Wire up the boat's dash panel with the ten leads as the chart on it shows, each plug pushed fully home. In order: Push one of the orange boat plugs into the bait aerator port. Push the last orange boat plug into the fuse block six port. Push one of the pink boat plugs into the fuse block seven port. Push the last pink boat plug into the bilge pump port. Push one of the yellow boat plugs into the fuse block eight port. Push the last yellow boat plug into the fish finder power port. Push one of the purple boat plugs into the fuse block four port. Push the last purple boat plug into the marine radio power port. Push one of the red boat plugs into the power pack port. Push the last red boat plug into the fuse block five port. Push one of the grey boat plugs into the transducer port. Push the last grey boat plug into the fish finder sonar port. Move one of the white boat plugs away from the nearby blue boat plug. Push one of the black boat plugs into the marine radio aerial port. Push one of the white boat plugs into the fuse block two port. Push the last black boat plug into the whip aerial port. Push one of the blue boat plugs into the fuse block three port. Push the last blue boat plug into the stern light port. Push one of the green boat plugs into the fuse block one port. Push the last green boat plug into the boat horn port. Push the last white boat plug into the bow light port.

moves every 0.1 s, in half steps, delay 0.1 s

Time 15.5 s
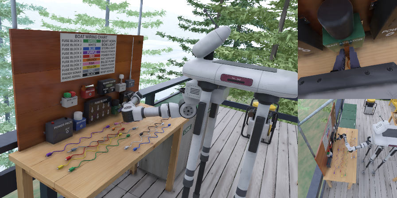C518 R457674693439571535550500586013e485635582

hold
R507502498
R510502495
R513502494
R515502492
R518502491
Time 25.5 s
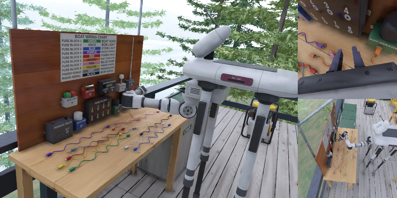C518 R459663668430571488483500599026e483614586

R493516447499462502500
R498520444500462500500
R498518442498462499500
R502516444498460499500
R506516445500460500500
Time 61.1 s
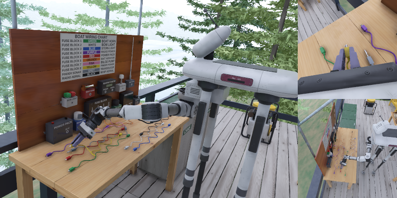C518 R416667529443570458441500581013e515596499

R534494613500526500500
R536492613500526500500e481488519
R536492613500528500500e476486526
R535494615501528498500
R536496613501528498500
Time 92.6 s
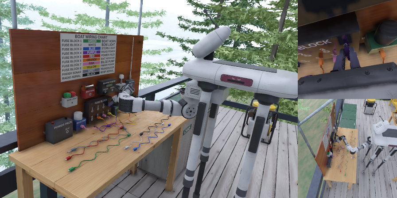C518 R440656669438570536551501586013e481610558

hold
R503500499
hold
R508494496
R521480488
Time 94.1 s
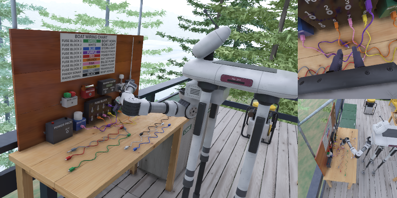C518 R456653634456586525550500586026e490603530

R508530471492500487500
hold
R501502496
R500500500
hold
R490504499500506500493
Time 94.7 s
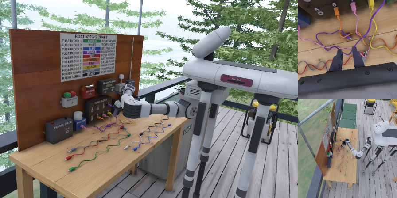C518 R458658629463590522550500586026e491606527

R476514496501516503500
R465520492503526505500
R461522491504532506500
R462522494504534506500
R462522494506534506500
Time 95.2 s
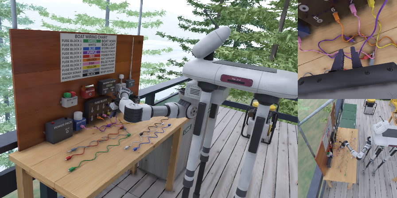C518 R450663627465589530566501575019e493609523

R462522494507534504500
R463522492507534504500
R464522494505536504500
R464522494505536504500
R462522494507534504500
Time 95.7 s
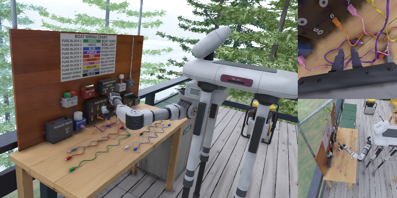C518 R441668625473586544586501551019e496617519

R465522492508534503500
R465522492508532503500
R465522492506530502500
R473516493504522501500
R486508497
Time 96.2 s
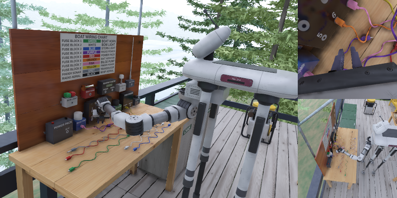C518 R431674623486583555597500525019e496625520

hold
hold
hold
R500514506
R500530513499502502500
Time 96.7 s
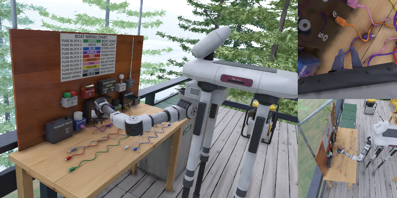C518 R430675623487582555597500523019e496627521

R501538515
R499536515
R499532515
R500528513
R500516506
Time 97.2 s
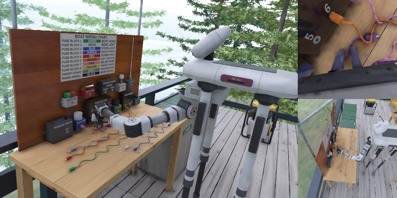C518 R430684627487582555598501521019e495631524

hold
hold
R500500500502500501481
hold
R500500500500500500500
hold
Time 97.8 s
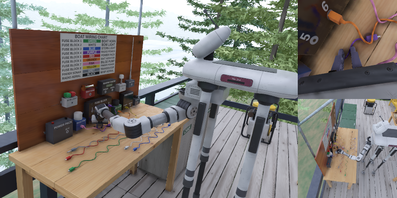C518 R430685627487582556598501522012e495632525

hold
hold
hold
hold
R496496488
R490490473
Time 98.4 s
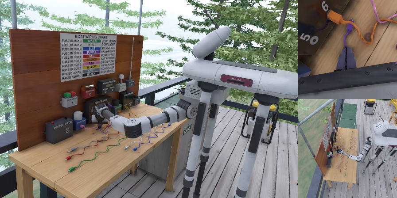C518 R430685627487582556598501522002e495632525

R486482459
R487478451
R496476444
R507478443
R519482445
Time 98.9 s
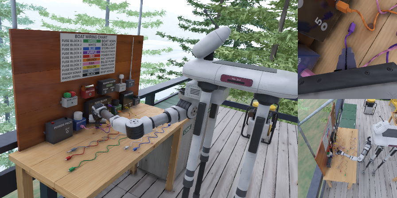C518 R428681617486582556598501522002e498630519

R525490450
R527496458
R524500468
R515502482
R504502493501500498500
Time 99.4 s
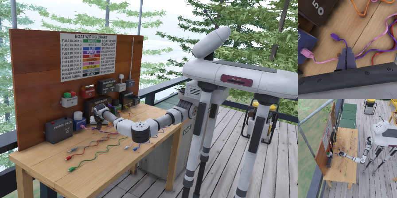C518 R434678605486582556598502522002e506629509

R500500500
hold
hold
hold
hold
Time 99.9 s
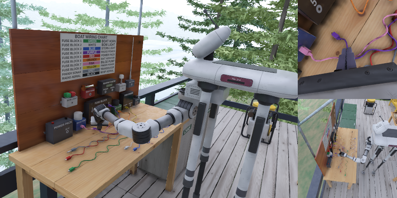C518 R434678604487582556598501522002e506630508

hold
hold
hold
hold
hold
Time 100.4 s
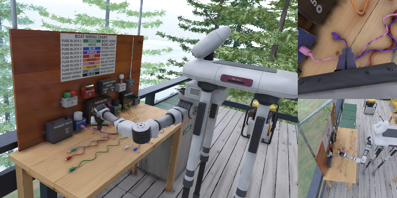C518 R434678604487582556598501522002e506630508

hold
hold
hold
hold
hold
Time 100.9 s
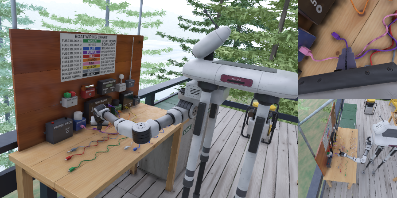C518 R434678604487582556598501522002e506630508

hold
hold
hold
hold
R512508496500498500500
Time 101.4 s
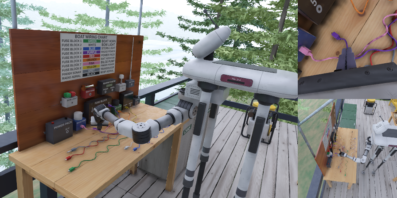C518 R434678604487582556598501522002e506630508

R522514491499498502526
R519512494
R508504496500500500500
hold
R500500500
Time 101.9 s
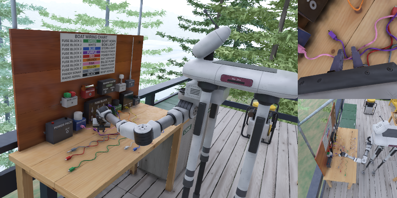C518 R438680603486582555597501523028e509630506

hold
R499498502500500500497
R498486506
R497476509
R499474508
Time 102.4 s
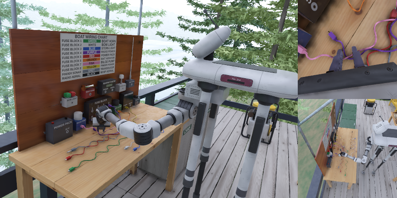C518 R437679604486582555597501523025e508630506

R499480502500498500500
R499484497504490501500
R497486497508480503500
R496484499509474503500
R496484501509474503500
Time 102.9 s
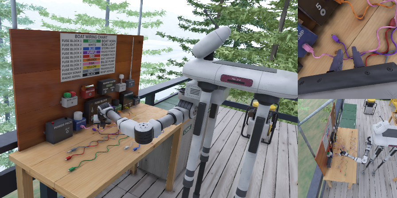C518 R437674604480580557595502532025e509628505

R494484500509474503500
R493486502509474503500
R492492506509474505500
R490498509509474505500
R490504509509474505500
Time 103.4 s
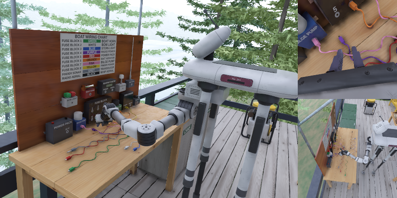C518 R435670605464574556585501553025e513628502

R491506508506476506500
R494504504503484503500
R497502503
R498500499500500500500
R500500500
